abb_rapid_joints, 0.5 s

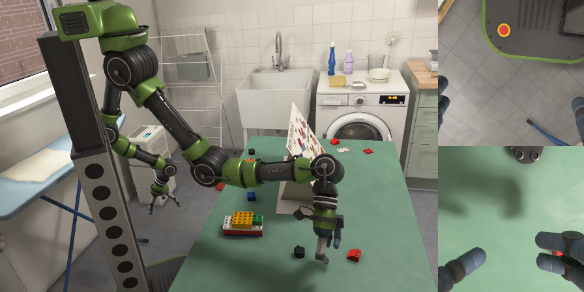R joints 42 29 73 -41 -98 -87, 463 -664 941, 8 -11 -99, 76 65 -1, 46, tips 0 -32 130, 12 31 131, -12 31 130. L joints 0 -29 79 0 -87 0, 104 219 614, 4 0 -100, -100 0 -4, 126, tips 0 75 145, 12 -74 147, -12 -74 147. Torso joints 695. Base. Camera 40 -1219 1627, 24 86 -44, 94 -32 -11
T_ROB_R: MoveAbsJ [41.8,29.2,72.9,-41.4,-98.1,-87.3], vmax, fine, tool0;
T_ROB_R: g_MoveTo 45.9;
T_ROB_R: Set_thumb [0.0,-32.2,129.6];
T_ROB_R: Set_index [11.5,30.7,130.5];
T_ROB_R: Set_middle [-11.5,31.0,130.5];
T_ROB_L: MoveAbsJ [-0.1,-29.2,78.6,0.2,-87.2,-0.3], vmax, fine, tool0;
T_ROB_L: g_MoveTo 126.1;
T_ROB_L: Set_thumb [0.0,75.2,145.4];
T_ROB_L: Set_index [11.5,-74.0,146.6];
T_ROB_L: Set_middle [-11.5,-74.0,146.6];
Set_torso [694.6];
Set_base [0.0,0.0,0.0];

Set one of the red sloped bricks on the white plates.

T_ROB_R: MoveAbsJ [35.0,40.6,48.1,-40.8,-92.7,-69.5], vmax, fine, tool0;
T_ROB_R: g_MoveTo 45.4;
T_ROB_R: Set_thumb [0.0,-32.0,129.3];
T_ROB_R: Set_index [11.5,30.8,130.3];
T_ROB_R: Set_middle [-11.5,30.8,130.3];
T_ROB_L: MoveAbsJ [-0.2,-29.3,78.6,0.2,-87.1,-0.2], vmax, fine, tool0;
T_ROB_L: Set_index [11.5,-74.1,146.5];
T_ROB_L: Set_middle [-11.5,-74.1,146.5];
Set_base [-0.1,-0.1,0.0];
